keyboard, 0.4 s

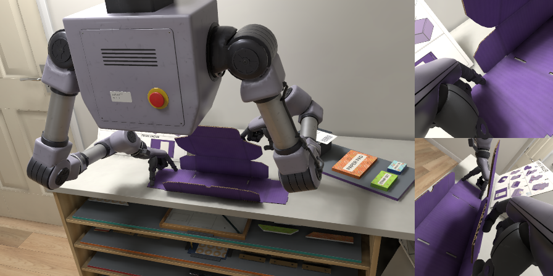R 111 689 1202, -9 100 3, -91 -10 41, 26, tips 15 18 108, 23 74 109, 5 43 74, -11 40 66, -27 37 59. L -236 817 1275, 15 98 -12, -60 -1 -80, 74, tips 15 15 122, 26 -105 125, 5 -44 74, -11 -40 66, -27 -37 60. Base. Camera 829, -4 47 88, 100 9 0

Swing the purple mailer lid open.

R> a30 f40 s20 k2 q12 l7 index 0 1 1 L> x15 thumb 0 -2 1
